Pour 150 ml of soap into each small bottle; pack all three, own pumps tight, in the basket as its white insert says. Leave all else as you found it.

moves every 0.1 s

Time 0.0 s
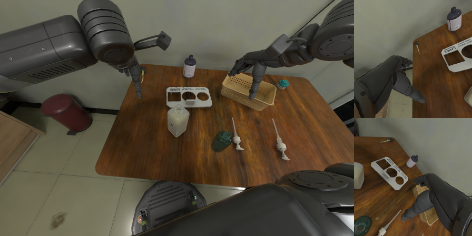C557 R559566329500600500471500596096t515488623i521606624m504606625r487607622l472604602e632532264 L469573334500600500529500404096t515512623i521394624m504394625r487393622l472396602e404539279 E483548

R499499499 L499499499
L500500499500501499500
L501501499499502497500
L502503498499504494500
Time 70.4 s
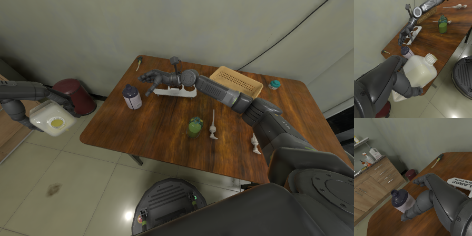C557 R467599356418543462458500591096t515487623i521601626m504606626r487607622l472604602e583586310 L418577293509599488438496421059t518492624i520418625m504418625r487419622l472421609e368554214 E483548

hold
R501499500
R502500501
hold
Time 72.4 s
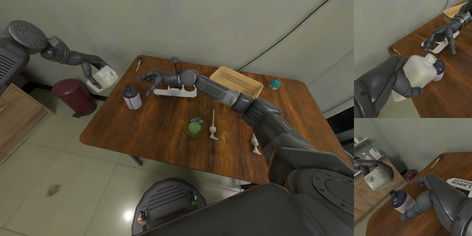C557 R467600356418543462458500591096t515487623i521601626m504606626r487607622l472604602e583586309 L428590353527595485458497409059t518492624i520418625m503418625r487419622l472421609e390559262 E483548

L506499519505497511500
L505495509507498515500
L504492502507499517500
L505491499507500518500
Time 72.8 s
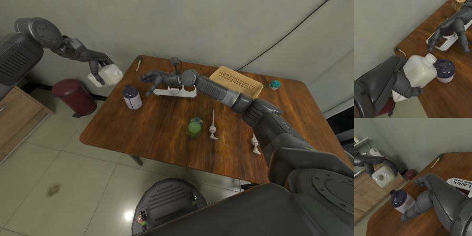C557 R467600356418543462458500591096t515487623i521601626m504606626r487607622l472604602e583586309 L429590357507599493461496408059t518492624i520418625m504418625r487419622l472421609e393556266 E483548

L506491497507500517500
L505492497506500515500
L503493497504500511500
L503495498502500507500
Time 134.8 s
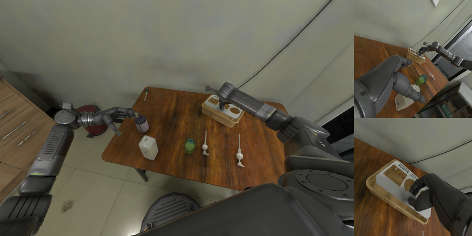C549 R574632393507600504555493583007t514533623i522556623m507554626r490543556l478542551e605583306 L447602332587531463459505409096t515512623i521394624m504394626r488393622l472396602e395605253 E483548

R500500499
R500502499t498520493i500496498m497481488
R500505499500500501500e500499501
R499508499
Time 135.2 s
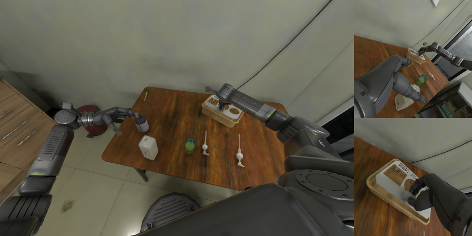C549 R574634393506600503555494583007t515533623i523556623m507553626r490543556l478542551e605583306 L447602332587531463459505409096t515512623i521394624m504394626r488393622l472396602e395605253 E483548

R500510499
R499513499
R500512499
R499512499
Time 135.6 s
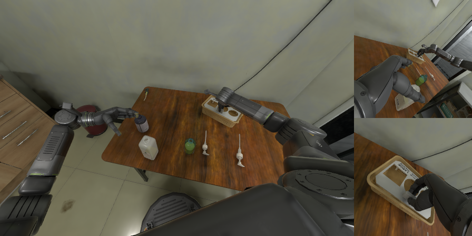C549 R575640393506600503555494583007t515533623i523556623m507553626r490543556l478542551e604584306 L447602332587531463459505409096t515512623i521394624m504394626r488393622l472396602e395605253 E483548

R500511499
R499510499
R500508499
R499507499
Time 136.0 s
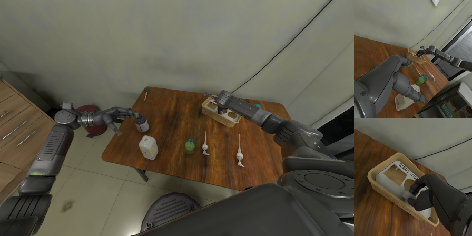C549 R575644393506600503555494583007t515533623i523556623m507553626r490543556l478542551e603586306 L447602332587531463459505409096t515512623i521394624m504394626r488393622l472396602e395605253 E483548

R500505499
R499502499
R500500499
Rt499521492i500497499m497481487
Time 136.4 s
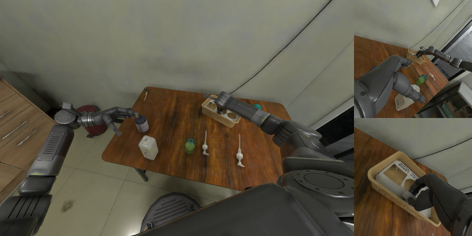C549 R575646393506600503555494583007t515533623i523556623m507553626r490543556l478542551e603587306 L447602332587531463459505409096t515512623i521394624m504394626r488393622l472396602e395605253 E483548

hold
hold
hold
E506500
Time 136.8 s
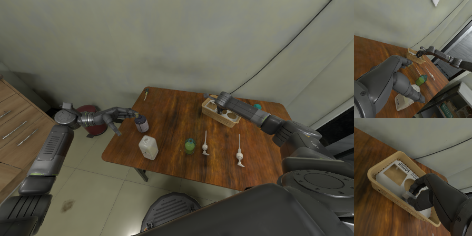C549 R575646393506600503555494583007t515533623i523556623m507553625r490543556l478542551e603587306 L447602332587531463459505409096t515512623i521394624m504394626r488393622l472396602e395605253 E483548

E524500
E552500
E584500
E615500
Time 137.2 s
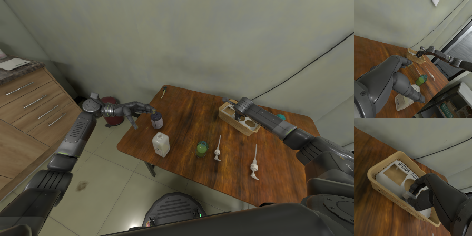C549 R600644376506600502569494572007t515533623i523556623m507553625r490543556l478542551e613585285 L463600338579531448444505417096t515512623i521394624m504394626r488393622l472396602e399603269 E495548

E640500
E658500
E666500
E667500
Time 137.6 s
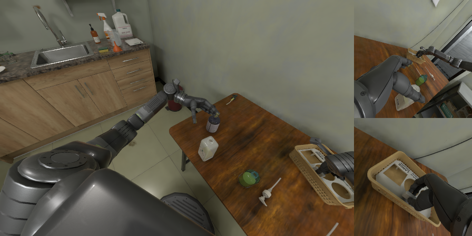C549 R667647291506600498598494520007t515533623i523556623m507553625r490543556l478542551e626588210 L534603339535531412407505464096t515512623i521394624m504394626r488393622l472396602e442606319 E532548

E657500
E639500
E614500
E583500
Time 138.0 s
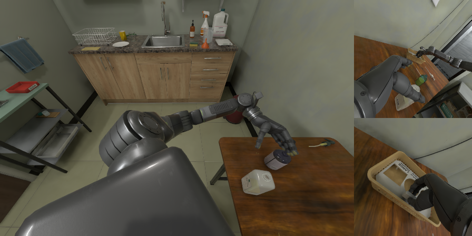C549 R671647185504600495591494460007t515533623i523556623m507553625r490543556l478542551e589589142 L589603301478531408403505525096t515512623i521394624m504394626r488393622l472396602e502607338 E565548

E550500
Rt500521493m497480487
hold
hold
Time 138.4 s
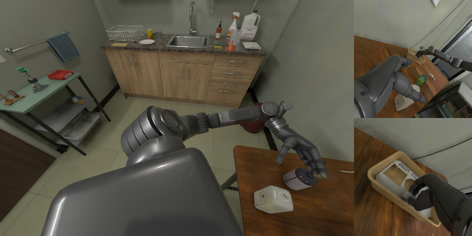C548 R663642158503600494583494444007t515533624i523556623m507553625r490543556l478542551e575584130 L603598286462531413409505541096t515512623i521394624m504394626r488393622l472396602e523602338 E572548

hold
hold
hold
R499499500500500500500t500515495i499498499m498485491
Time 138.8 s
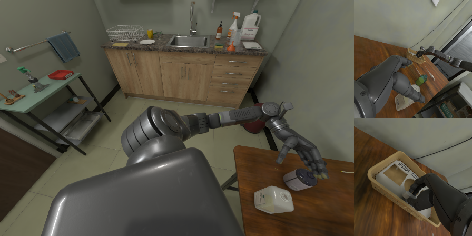C548 R663642158503600494583494444007t515533624i523556623m507553625r490543556l478542551e575584130 L603598286462531413409505542096t515512623i521394624m504394626r488393622l472396602e524602338 E572548

Rt500504499i500499500m499496498
Rt500499500i500501500m500501500
Rt500499500i500502500m501501500
Rt500498500i500502500m501502500
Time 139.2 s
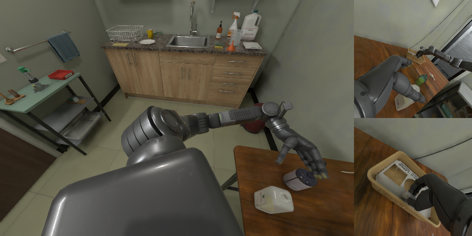C548 R663642158503600495583494444010t515531624i523558623m507555626r490543556l478542551e575583130 L603598286462531413409505542096t515512623i521394624m504394626r488393622l472396602e524602338 E572548

Rt500498499i500503500m500502499
Rt500497499m500503499
Rt500497500i501500500m500502500
Ri500498500
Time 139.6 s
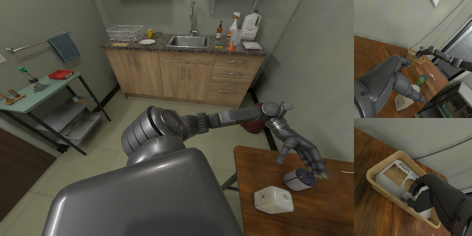C548 R663642158503600494583494444015t516528624i524560623m507558625r490543556l478542551e575583130 L603598286462531413409505542096t515512623i521394624m504394626r488393622l472396602e524602338 E572548

R499500500i500497500
R500500500
R500499499
R500499499i500499500
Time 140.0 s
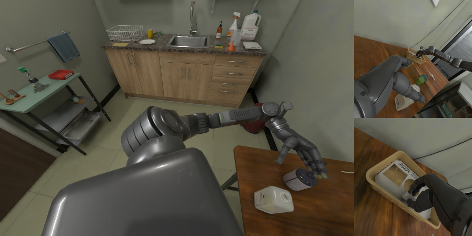C548 R663642157503600494583495444015t516527624i523557623m507558625r490543556l478542551e575583130 L603598286462531413409505542096t515512623i521394624m504394626r488393622l472396602e524602338 E572548

R501497499
R501493499
R501485499t499501500
R501476499
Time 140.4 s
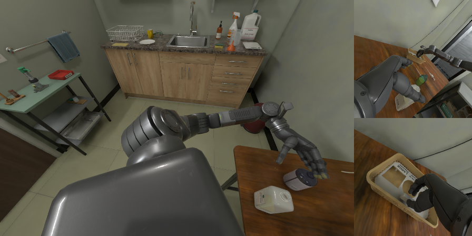C548 R664639157503600494583494444015t515528624i523556623m507558625r490543556l478542551e575583130 L603598286462531413409505542096t515512623i521394624m504394626r488393622l472396602e524602338 E572548

R501467498
R501461499t500502500i500504501m500506500r500499502l500500503
R500459499i500505502r500498506l501498505e504484495
R500462500i500506502m499505500r500498504l501498506e504484496
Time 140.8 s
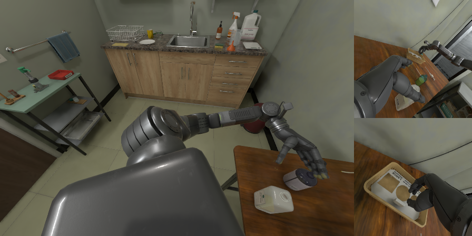C548 R664624156503600494583494444017t515530624i523560624m507563625r490541560l478541555e576578128 L603598286462531413409505542096t515512623i521394624m504394626r488393622l472396602e524602338 E572548

R500471500r500499506l500499503
R499480500r500499505l500500502
R499489500i500501500l500500502
hold
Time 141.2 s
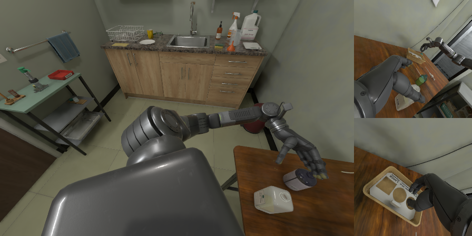C548 R665618156503600494583494444019t515530624i523563625m506564625r490540565l478540558e577575127 L603599286462531413409505542096t515512623i521394624m504394626r488393622l472396602e524602338 E572548

Rr500500501
hold
Rl501499501
B500502499
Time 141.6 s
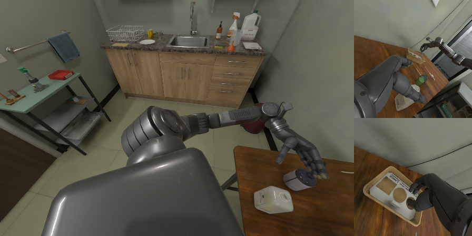C548 R665618156503600494583494444019t515530624i523563625m506564625r490540566l479540559e577575127 L603599286462531413409505542096t515512623i521394624m504394626r488393622l472396602e524602338 E572548

B501506498
B503513496
B504520495
B505528493
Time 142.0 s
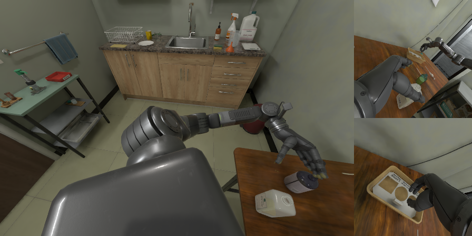C548 R664626157503600494584494446019t515530624i523563625m506564625r490540566l479539559e577583126 L600607286463532413409505540096t515512623i521394624m504394626r488393622l472396602e520610336 E572548

B507534491
B508540488
B509545487
B510550486
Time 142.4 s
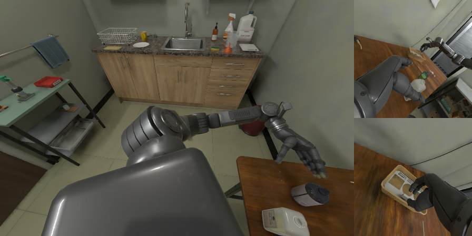C548 R663623157503600494583494445019t515530624i523563625m506564625r490540566l479539559e576580125 L600604286462531413409505541096t515512623i521394624m504394626r488393622l472396602e520607336 E572548

B511555485
B512560483
B513564482
B514567481
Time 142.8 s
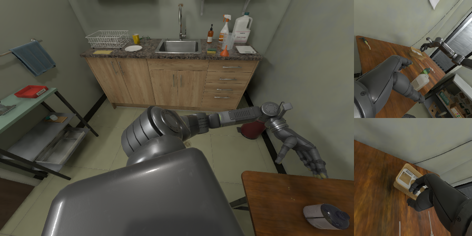C548 R666622159503600494583494445019t515530624i523563625m506564625r490540566l479539559e580579126 L603603288462531413409505541096t515512623i521394624m504394626r488393622l472396602e524606337 E572548

B515571480
B515573479
B516574479
B516575479
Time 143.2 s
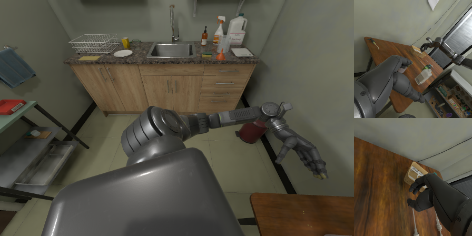C548 R663625159503600494583494445019t515530624i523563625m506564625r490540566l479539559e578582125 L601606288463531413409505541096t515512623i521394624m504394626r488393622l472396602e521609335 E572548

B516576479
L499499500 B516577479
B516575479
B515573479
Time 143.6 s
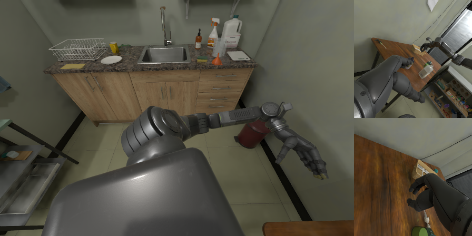C549 R663623153503600494583494445019t515530624i523563625m506564625r490540566l479539559e577579120 L601604282462531413409505541096t515512623i521394624m504394626r488393622l472396602e521607330 E572548

B514570480
B514568481
B514566482
B513562482
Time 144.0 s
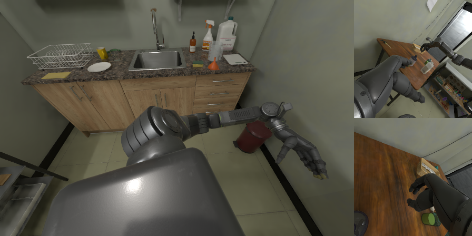C548 R663619161503600494583494445019t515530624i523563625m506564625r490540566l479539559e577576128 L601600290463531413409505541096t515512623i521394624m504394626r488393622l472396602e521603338 E572548

B511557484
B510552485
B510547487
B509541488
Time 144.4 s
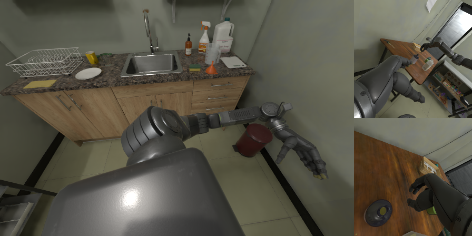C549 R662623152503600494583494445019t515530624i523563625m506564625r490540566l479539559e575580120 L599604281463531413409505541096t515512623i521394624m504394626r488393622l472396602e519607330 E572548

B507535490
B505529492
B504522494
B503516496
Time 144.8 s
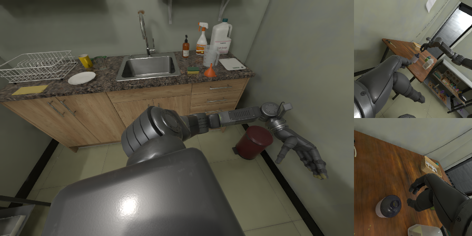C548 R665623159503600494584494446019t515530624i523563625m506564625r490540566l479539559e578580127 L601604288463531412409505540096t515512623i521394624m504394626r488393622l472396602e521607337 E572548

B502509497
B502504499
B507502498
B516504496
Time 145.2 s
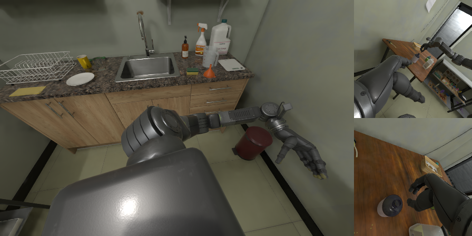C548 R662617152503600494583494444019t515530624i523563625m506564625r490540566l479539559e575574122 L600598281462532413409505541096t515512623i521394624m504394626r488393622l472396602e520601333 E572548

B526508492
R502500503 B535512490
B543514488
B550516486
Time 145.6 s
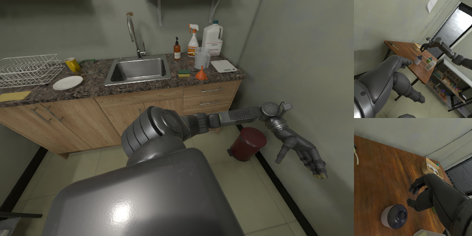C549 R664620157503600494584494446019t515530624i523563625m506564625r490540566l479539559e576578125 L601602285463531413409505540096t515512623i521394624m504394626r488393622l472396602e519605335 E572548

B555517484
B559519482
B563520481
B566520481
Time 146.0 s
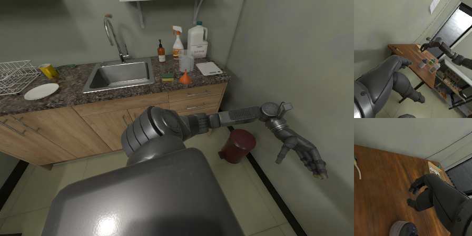C548 R666625159503600494583494445019t515530624i523563625m506564625r490540566l479539559e576582128 L603606289462532413409505541096t515512623i521394624m504394626r488393622l472396602e520609338 E572548

B567520481
B566520481
B564520481
B561519482
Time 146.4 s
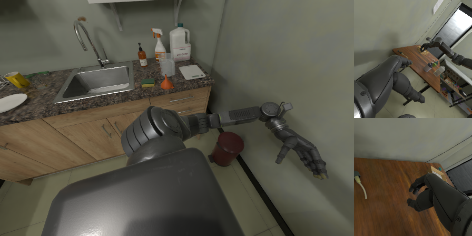C548 R662622156503600494583494445019t515530624i523563625m506564625r490540566l479539559e572579124 L600603285462531413409505541096t515512623i521394624m504394626r488393622l472396602e517606335 E572548

B556518484
B551516486
B544514488
B536512489
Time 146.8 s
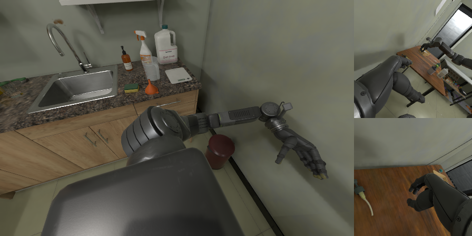C549 R665622156503600494583494445019t515530624i523563625m506564625r490540566l479539559e576578124 L602603285462531413409505541096t515512623i521394624m504394626r488393622l472396602e520606335 E572548

B527509492
B518506494
B509503497
hold
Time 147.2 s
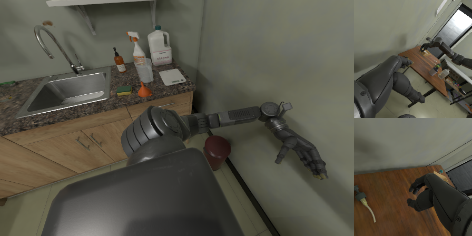C549 R664624156503600494584494446019t515530624i523563625m506564625r490540566l479539559e576580125 L600605285463531412408505540096t515512623i521394624m504394626r488393622l472396602e519608335 E572548

hold
hold
hold
hold
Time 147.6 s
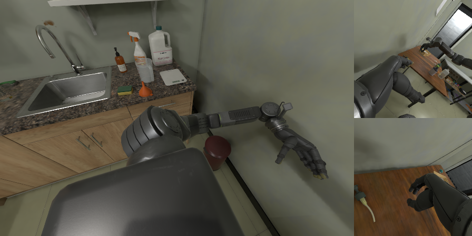C547 R665625155503600494583494445019t515530624i523563625m506564625r490540566l479539559e578582125 L602606284463531413409505541096t515512623i521394624m504394626r488393622l472396602e522609336 E572548

hold
hold
hold
E497500
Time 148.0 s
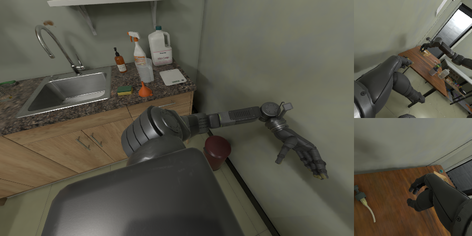C547 R665625155503600494583494445019t515530624i523563625m506564625r490540566l479539559e578582125 L602606284463531413409505541096t515512623i521394624m504394626r488393622l472396602e522609335 E572548

R499499501 E484499
E462497
E434494
R499498500 E405492
